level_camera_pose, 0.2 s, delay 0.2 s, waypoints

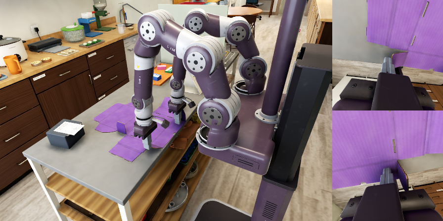R 31 658 933, 0 100 0, 52 0 85, 0. L -107 620 710, 0 100 -1, 52 1 85, 0. Base. Camera 673, -2 53 85, 100 5 0
R508664483500600500552500585000 L473655428500600499552501585000 B500500500

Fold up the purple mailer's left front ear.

R508665483500600499552501585000 L479652436500600500553500585000
